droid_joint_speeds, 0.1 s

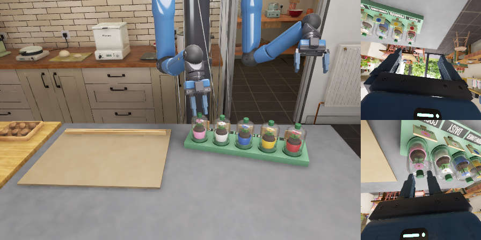R joints -9 -11 129 -6 -91 13, 445 -184 1041, 46 -4 -89, 9 100 0, 33. L joints 32 -2 135 42 -101 -42, 462 283 1161, 64 -37 -67, 50 87 0, 94. Torso joints 824. Base. Camera 1232 -470 1487, -84 22 -50, 27 96 -4

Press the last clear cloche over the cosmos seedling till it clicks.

[-0.03, 0.12, 0.18, -0.01, -0.30, -0.01, 0.65, 0.00, 0.00, 0.00, 0.00, 0.00, 0.00, 0.00, 0.000, 0.000, 0.000, 0.00]
